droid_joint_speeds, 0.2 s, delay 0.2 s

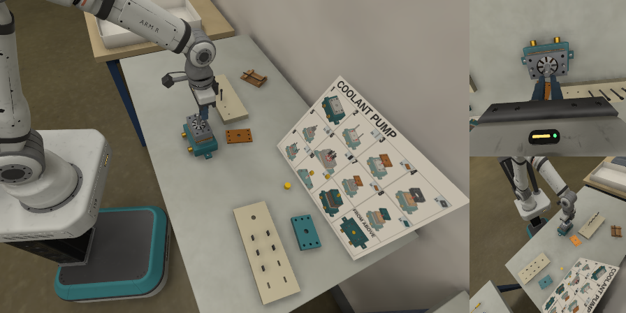R joints -22 19 111 0 49 5, 502 182 129, 1 0 -100, -31 95 0, 11. Torso joints 485. Base. Camera 526 -362 693, 9 56 -83, 100 -8 5

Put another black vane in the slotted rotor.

[0.41, -0.12, -0.21, 0.02, 0.36, 0.29, 0.87, 0.000, 0.000, 0.000, 0.00]
